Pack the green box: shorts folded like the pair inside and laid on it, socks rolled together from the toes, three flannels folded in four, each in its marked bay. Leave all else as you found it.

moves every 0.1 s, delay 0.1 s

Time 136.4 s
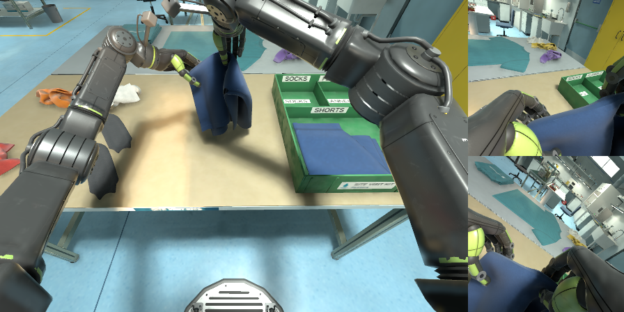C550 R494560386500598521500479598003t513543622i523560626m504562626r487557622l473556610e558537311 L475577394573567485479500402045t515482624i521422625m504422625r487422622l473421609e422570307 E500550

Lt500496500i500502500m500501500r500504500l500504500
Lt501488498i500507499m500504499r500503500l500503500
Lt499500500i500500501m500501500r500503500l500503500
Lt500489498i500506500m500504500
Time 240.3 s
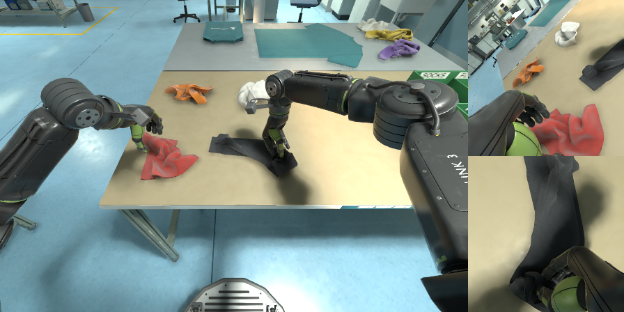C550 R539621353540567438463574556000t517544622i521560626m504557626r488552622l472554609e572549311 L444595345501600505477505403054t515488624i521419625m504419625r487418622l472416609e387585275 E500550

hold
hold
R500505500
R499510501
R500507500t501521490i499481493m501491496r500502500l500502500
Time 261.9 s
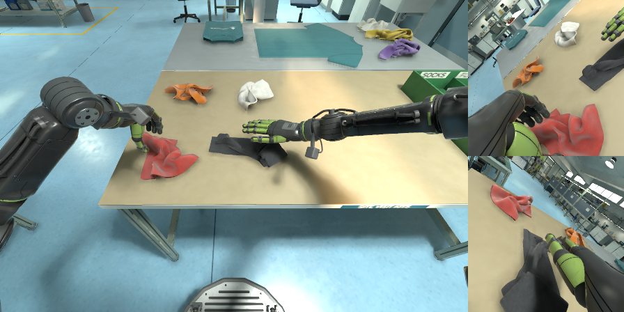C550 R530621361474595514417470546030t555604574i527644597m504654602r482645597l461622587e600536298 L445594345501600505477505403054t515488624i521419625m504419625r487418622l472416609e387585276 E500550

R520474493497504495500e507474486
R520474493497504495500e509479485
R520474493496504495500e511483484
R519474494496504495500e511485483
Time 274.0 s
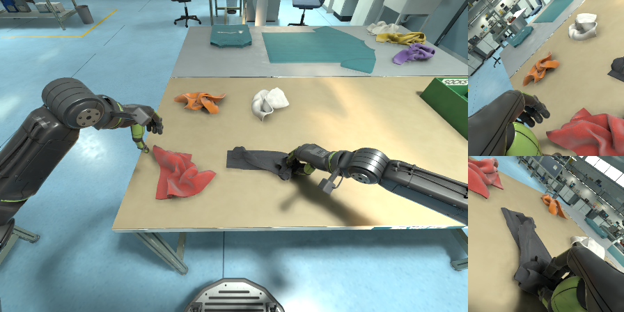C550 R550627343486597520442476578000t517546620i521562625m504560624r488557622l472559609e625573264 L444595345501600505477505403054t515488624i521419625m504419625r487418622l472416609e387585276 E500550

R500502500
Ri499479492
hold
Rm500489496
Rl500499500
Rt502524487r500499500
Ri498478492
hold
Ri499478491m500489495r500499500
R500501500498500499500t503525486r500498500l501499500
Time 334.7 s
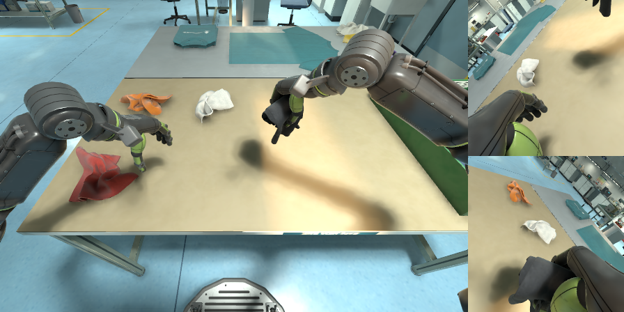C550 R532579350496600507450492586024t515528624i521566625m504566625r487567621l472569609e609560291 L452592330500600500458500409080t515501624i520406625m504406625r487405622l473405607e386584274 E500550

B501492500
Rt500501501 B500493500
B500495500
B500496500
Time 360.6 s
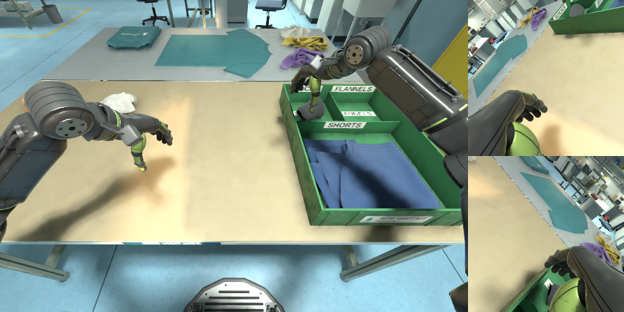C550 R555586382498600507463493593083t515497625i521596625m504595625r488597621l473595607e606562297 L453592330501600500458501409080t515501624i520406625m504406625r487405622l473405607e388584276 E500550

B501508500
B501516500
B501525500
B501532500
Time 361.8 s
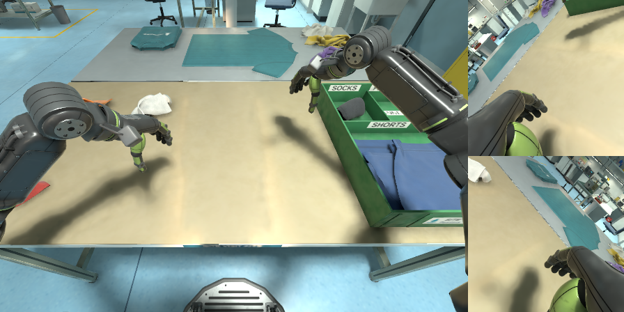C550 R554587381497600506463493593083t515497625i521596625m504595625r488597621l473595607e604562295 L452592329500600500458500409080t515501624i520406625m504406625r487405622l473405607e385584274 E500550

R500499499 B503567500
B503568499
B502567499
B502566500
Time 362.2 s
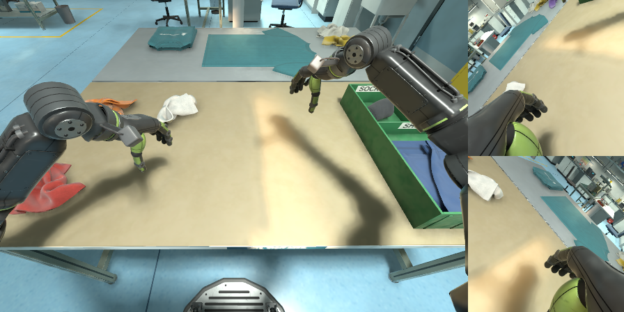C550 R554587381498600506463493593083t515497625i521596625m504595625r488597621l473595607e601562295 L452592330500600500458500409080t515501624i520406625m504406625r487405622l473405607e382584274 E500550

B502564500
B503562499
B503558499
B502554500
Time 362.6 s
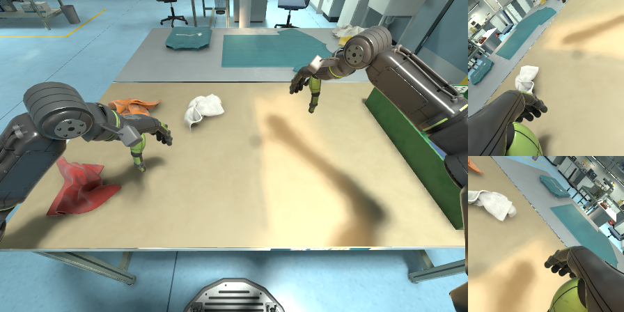C550 R554587381498600506463493593083t515497625i521596625m504595625r488597621l473595607e605562295 L452592330500600500458500409080t515501624i520406625m504406625r487405622l473405607e386584274 E500550

B501549500
B501543500
B502537500
B501531500
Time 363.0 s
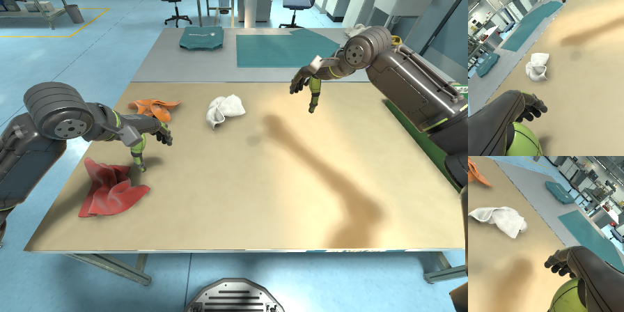C550 R554587381498600506463493593083t515497625i521596625m504595625r488597621l473595607e603562295 L452592329500600500458500409080t515501624i520406625m504406625r487405622l473405607e384584274 E500550

B501525499
B501518499
B501511500
hold
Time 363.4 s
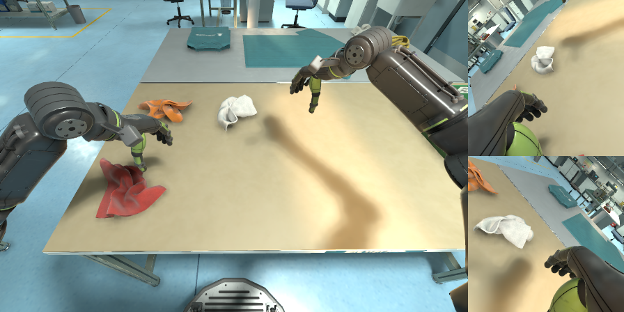C550 R554587381498600506463493593083t515497625i521596625m504595625r488597621l473595607e605562295 L452592330500600500458500409080t515501624i520406625m504406625r487405622l473405607e387584274 E500550

hold
hold
hold
hold
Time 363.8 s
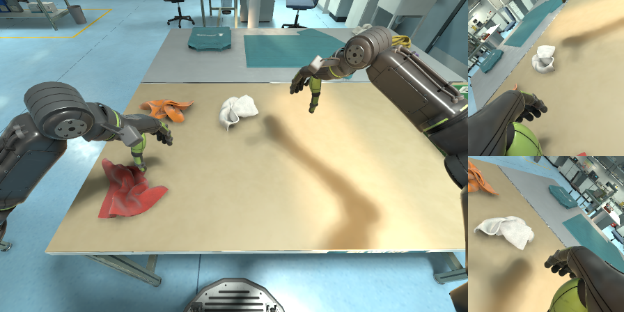C550 R554587381497600506463493593083t515497625i521596625m504595625r488597621l473595607e604562295 L452592329500600500458500409080t515501624i520406625m504406625r487405622l473405607e385584274 E500550

hold
hold
hold
R507497493501499500500t500501500i500499500m500499501r500498500l500501500 L510502508505494498500t500498500i501503500m500502500r500501500l500501501
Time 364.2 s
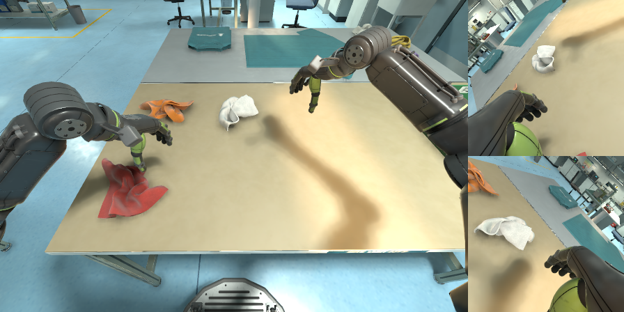C550 R554587381498600506463493593083t515497625i521596625m504595625r488597621l473595607e605562295 L452592329500600500458500409080t515501624i520406625m504406625r487405622l473405607e386584274 E500550

R513496487502498501500t500504501i500497501m500498501r500497500l500499500 L518506517509487496500t500495501i500504501r500505500l500503501
R516496484502497501500t501517501i500491501m501494500 L523508520511485495500t501482501i500510501m500505500
R515496484501497501500t500503500i500496500m500496500r500497500l500498501 L523508520511485495500t500496500i500505500m500505500r500504500l500504501
R515496484501497501500t500499499 L523508520511485495500m500505500r500503500
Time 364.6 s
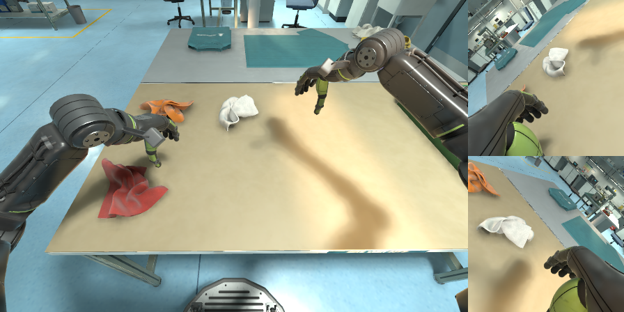C550 R558586377497600509461491592074t515503626i521592626m504593626r488594621l473594607e609563291 L458594336504599511472511405069t515494625i521411626m504408625r487409622l473408608e391589277 E500550

R515495484502497501500t500502500i500499500m500497500r500496500l500497501 L522508521511485495500t500500499i500501499r500505500l500504501
R515496484502497501500t501517499i500492500m500494499 L522508521511485495500t501484499i500508500m500505500
R514496484501497501500t500499500i500501500m500499500r500497500l500497501 L522508520512485495500t500497499i500504500m500505500r500505500l500504500
R514495485501498501500t500506499i500495500m500497500 L522508520512485495500t500498500i500504500m500502500
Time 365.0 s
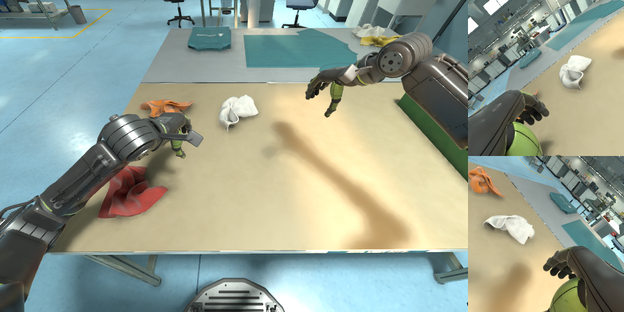C550 R564585371495599511457488589062t515510625i521587626m504588625r488590621l473591608e616563283 L468598346508596527495528404058t515488625i521416625m504414625r487414622l473412609e402598282 E500550

R514496485502498501500t499494499i500501499m500499500r500497500l500498501 L522508520511485495500t500493499i500507500m500505500r500505500l500504500
R514496484502497501500t500497499m500499500 L522508521511485495500t500498500i500502500m500501500
R514495485502497501500t500497500i500501500r500497500l500497500 L522509521511485495500t500489499i500505500m500504500r500505500l500505500
R514495485501497501500i500499500m500499500l499500500 L522509521511485495500t499500500i500501500m500501500
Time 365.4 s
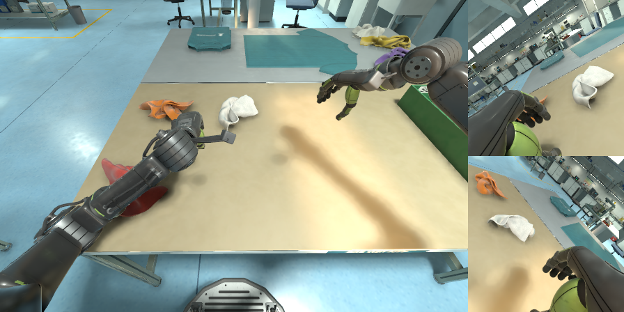C550 R571583365493599514454485587061t515510624i521585625m504586625r488587621l472589609e622563275 L477601356507590544519542411044t515481624i521423625m504419625r487419622l473417609e416605284 E500550

R513495486501497501500l499501499 L521509520511485495500t500492499i500506499m500503500r500503500l500504500
R507497490l500499500 L517512518511485495500t500504501i501500500m500504500
L513516517511486495500t500503500i500501500m500505500r500503500l500502500e528506501
R498498499 L511518517511486495500i500499500e527504501
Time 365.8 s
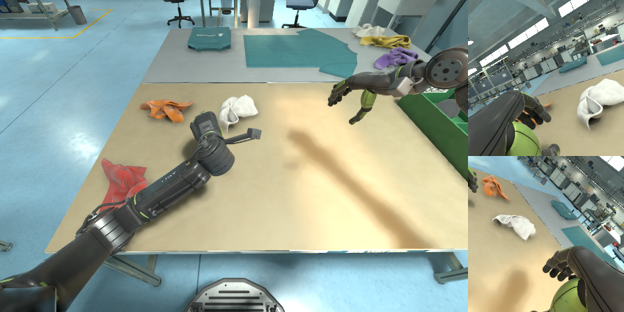C550 R576582360492599515451483585060t515509625i521585625m504585625r488585621l472589609e625562269 L486605365503582557539551423037t515476624i521427625m504421625r487423622l473421609e432610286 E500550

L510518517511486495500t500500501i500501500m500503500r500503500l500502500
L511518516511486495500t500494500i500502500m500499500
L512518516510486495500t500498500m500503500r500502500l500503500
L512518516510486495500t501491498i500505500m500503500e536490508
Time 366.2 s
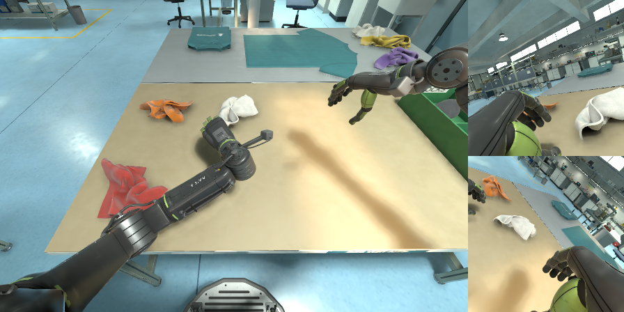C550 R576582360492599515451483585060t515509625i521584625m504585625r488585621l472587609e625562269 L490613373496573569558558442039t515480625i521426625m504426625r487426622l473424609e444611286 E500550

L511518517510487495500t500500501i500502500m500504500r500502500l500503500e536484512
L510517517510487495500t500494499i500502500m500501500e539480512
R499499499 L509516515509488495500t499503500i500499500m500501500l500501500e544477510
L505509509506491497500t500503500e534480506
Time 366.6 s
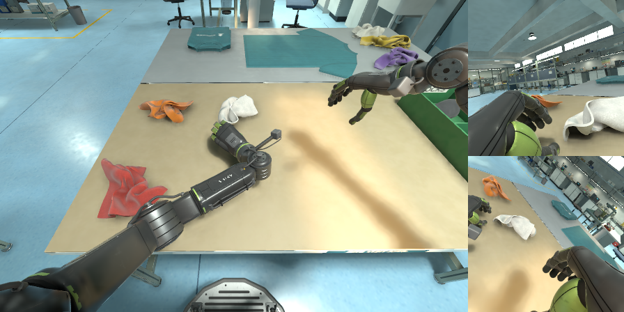C550 R575582360492599515451483585060t515509625i521584625m504585625r488585621l472587609e625562269 L495621381486562577572560464030t515474624i521430625m504429625r487428622l473427609e460605290 E500550

hold
hold
L498500499
hold
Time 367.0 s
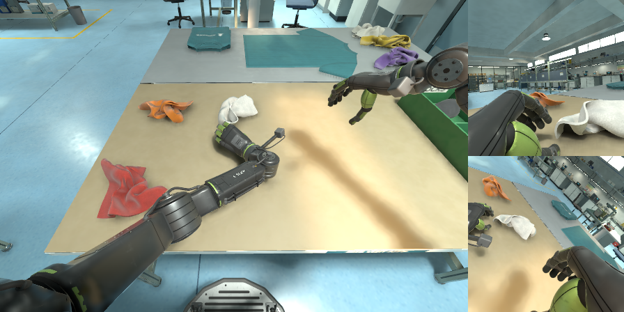C550 R575582359491599515451483585060t515509625i521584625m504585625r488585621l472587609e625562269 L497624385480557580577560477032t515477624i521429625m504430625r487429622l473427609e468601291 E500550

hold
hold
hold
hold
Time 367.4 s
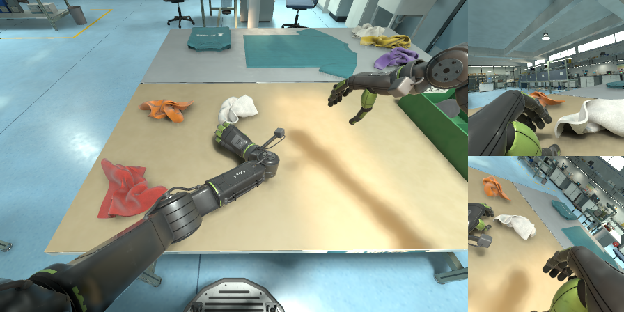C550 R575582359492599515451483585060t515509625i521584625m504585625r488585621l472587609e625562269 L498624385480557579577560476032t515477624i521429625m504430625r487429622l473427609e469600291 E500550

R498498499
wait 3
R498499498 L498498498 B500499500
L496498497 B501497500
L493499496 B503495500
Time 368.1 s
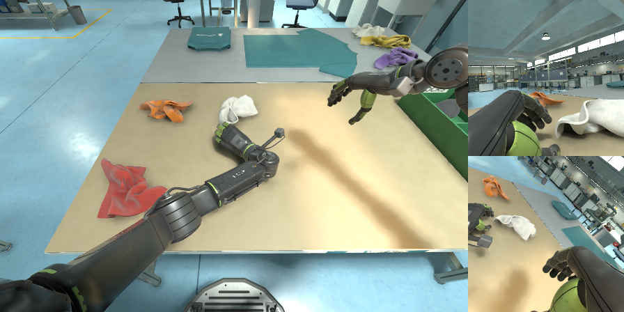C550 R575582359492599515451483585060t515509625i521584625m504585625r488585621l472587609e625562269 L497624385480558579577560476032t515477624i521429625m504430625r487429622l473427609e468601291 E500550

L492499495 B505492500
L490499495 B505490501
R500499500 L489499494 B506488501
L487499492 B507487500
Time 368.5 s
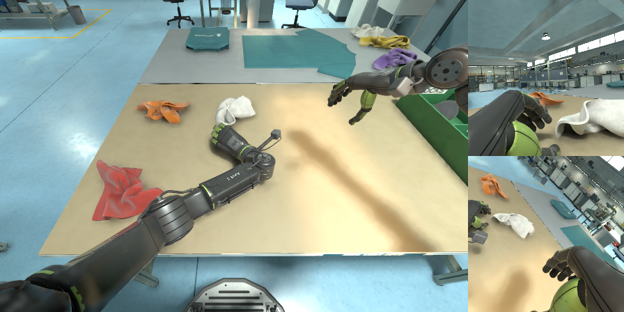C550 R575582359491599515451483585060t515509625i521584625m504585625r488585621l472587609e624562268 L494624383480558579577560476032t515477624i521429625m504430625r487429622l473427609e464603290 E500550

L486499492 B507487500
L486499493 B506487501
L486499493 B506488501
R498498498501500500500 L488498493 B506489500
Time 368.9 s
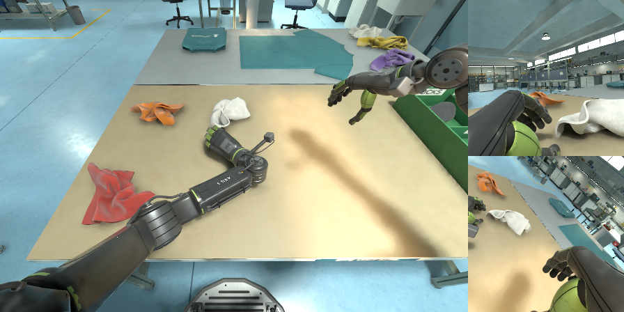C550 R575582359491599515451483585060t515509625i521584625m504585625r488585621l472587609e625562269 L489624380480558579577560476032t515477624i521429625m504430625r487429622l473427609e457607289 E500550

L490498494 B506490500
L491499495 B505492500
L493500496 B503494500
hold
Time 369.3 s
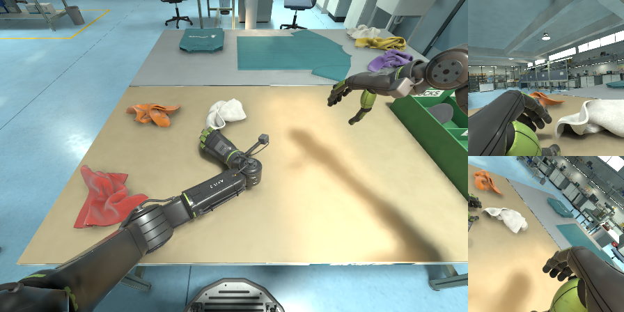C550 R575582359491598515451482585060t515509625i521584625m504585625r488585621l472587609e624562268 L484624378480558579577560476032t515477624i521429625m504430625r487429622l473427609e451609288 E500550

R499498498500500500500 L498498498
hold
hold
R499499500
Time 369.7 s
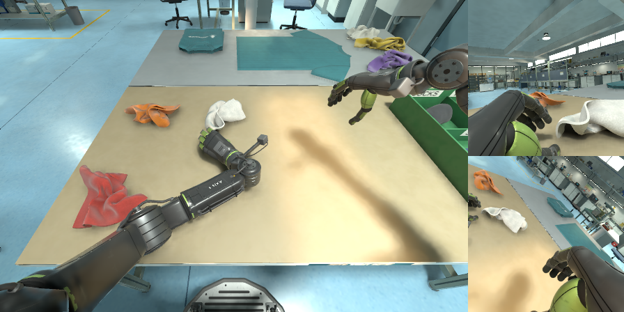C550 R575582359491598515451482585060t515509625i521584625m504585625r488585621l472587609e625562268 L484624378480558579577560476032t515477624i521429625m504430625r487429622l473427609e451609288 E500550

hold
hold
hold
L497499505
L495499511
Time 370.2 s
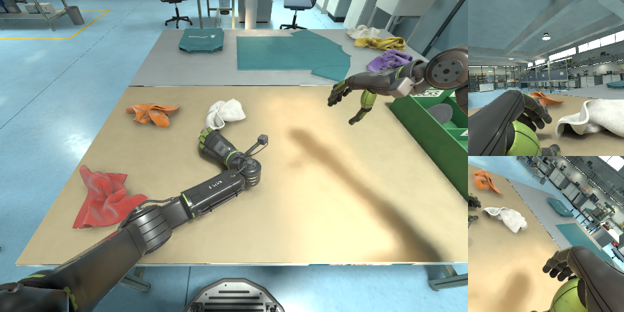C550 R575582359491598515451482585060t515509625i521584625m504585625r488585621l472587609e625562268 L484624378480558579577560476032t515477624i521429625m504430625r487429622l473427609e451609288 E500550

L495499514e502491509
L496499513e500488512
L495498513e501489511
L495499513e502489509
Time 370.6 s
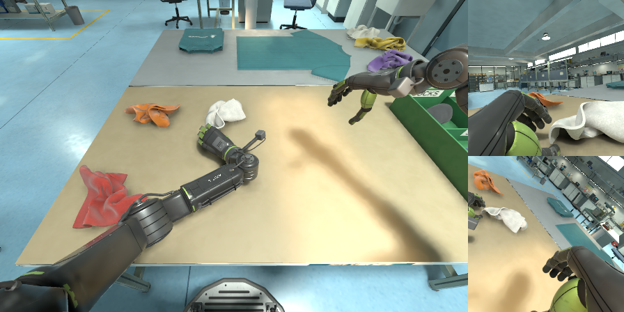C550 R575582359491598515451482585060t515509625i521584625m504585625r488585621l472587609e625562268 L483624383480557579577560476032t515477624i521429625m504430625r487429622l473427609e452606291 E500550

L495499513e502488510
L495498513e502486511
L495499513e503485511
L495498512e503487509
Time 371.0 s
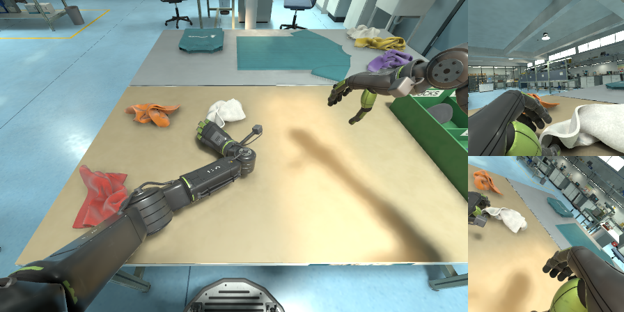C550 R575582359491598515451482585060t515509625i521584625m504585625r488585621l472587609e625562268 L481624389480557579577560476032t515477624i521429625m504430625r487429622l473427609e452601296 E500550

L496498507e502493505
Le501497502
L499499499
hold
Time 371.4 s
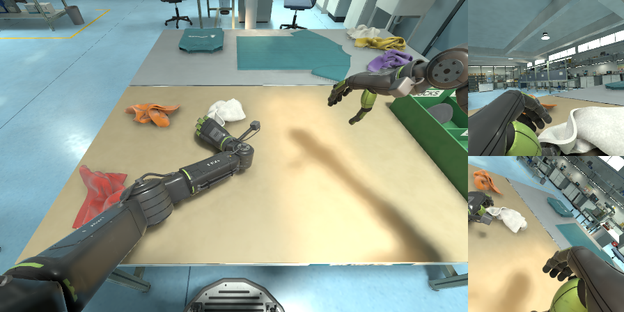C550 R575582359491598515451482585060t515509625i521584625m504585625r488585621l472587609e625562268 L480624393480558579577560476032t515477624i521429625m504430625r487429622l473427609e453597298 E500550

hold
Lt500497500i500503500m500503500r500503500l500503500
Lt500491499m500502500r500505500l500505500
Lt500498500m500502500r500502500l500502500
Lt501490498i500505499m500503500r500505500l500504500
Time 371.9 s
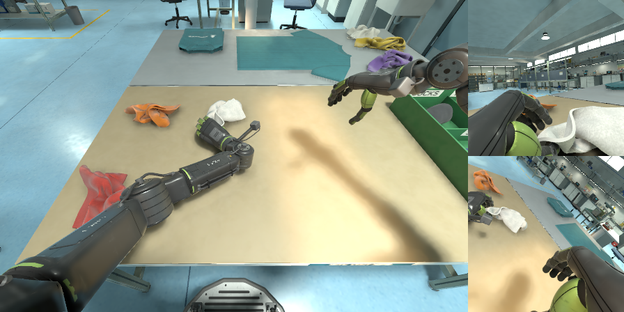C550 R575582359491598515451482585060t515509625i521584625m504585625r488585621l472587609e625562268 L480624393480558579577560476025t515472624i521432625m504432625r487432622l473431609e453597298 E500550

Lt500500501i500503500r500502500l500502500
Lt500492498i500504499r500504500l500504500
Lt501483495i499509498m500505499r500503500l500504500
Lt502479492i499511497m500506498r500504500
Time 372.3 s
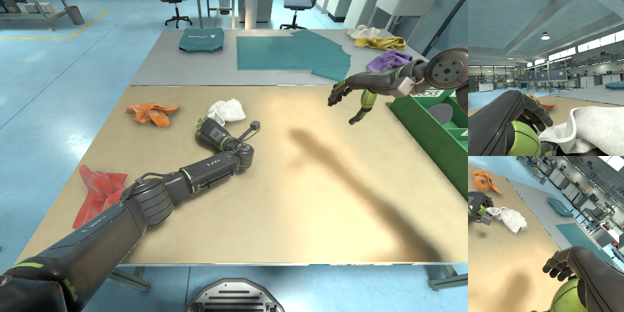C550 R575582359491598515451482585060t515509625i521584625m504585625r488585621l472587609e625562268 L480624393480558579577560476015t515466623i521436624m504435625r487436622l472434609e453597298 E500550

Lt502483493i500510497m500506498l500503500
Lt502487494i500509497m500505498r500503500l500503500
Lt502485494i500510497m500504499r500503500
Lt503480490i499514495m500505498l500502500
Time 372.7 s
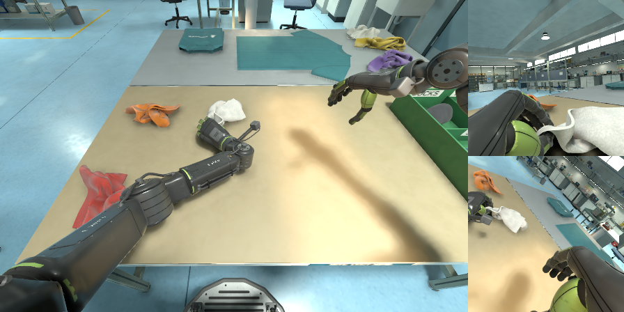C550 R575582359491598515451482585060t515509625i521584625m504585625r488585621l472587609e625562268 L480624393480558579577560476000t516455620i521441624m504441623r487440622l472438609e453597298 E500550

Lt503479489i499516494m500506498r500502500l500502500
Lt503479488i499517494m500507498r500502500l500503500
Lt503478488r500502500
Li499518493r500502500l500502500
Lt503477487m501507498r500503500l500502500
Lt503477487i498519493
Lt503476487
Lm501507497r500501499l500501500
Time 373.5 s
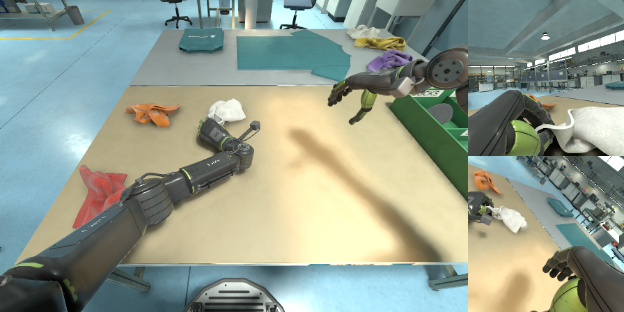C550 R575582359491598515451482585060t515509625i521584625m504585625r488585621l472587609e625562268 L480624393480558579577560476000t517454620i522442625m504444624r487446622l472444609e453597298 E500550

Lt503475486i498520492m501508497r500502500l500502500
Lt503475486
Lt503474485
Li496520491l500501500
Lm500509496r500501500
L499497498
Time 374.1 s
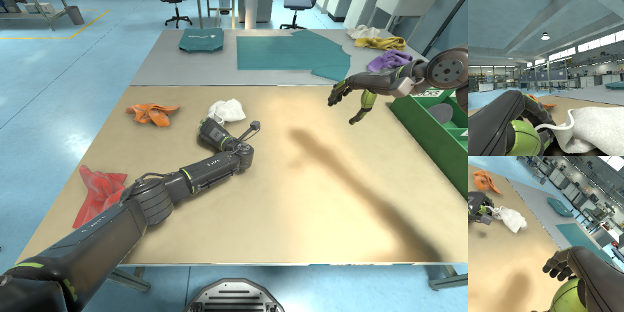C550 R575582359491598515451482585060t515509625i521584625m504585625r488585621l472587609e625562268 L480624393480558579577560476000t518453621i524442625m505445624r487448622l472446609e453597298 E500550

L497489494
L495481489
L495477486
L495477486
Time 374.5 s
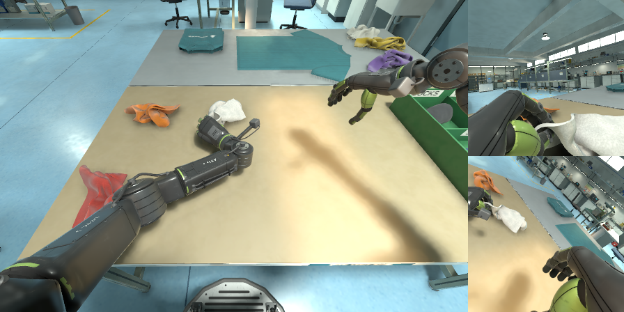C550 R575582359491598515451482585060t515509625i521584625m504585625r488585621l472587609e625562268 L479619390480558579577560476000t517453621i523442625m504445624r487449622l472446609e449598298 E500550

L495477487
L494477487500501500500
L493481485499505502500
L491486483497510505500e467497498
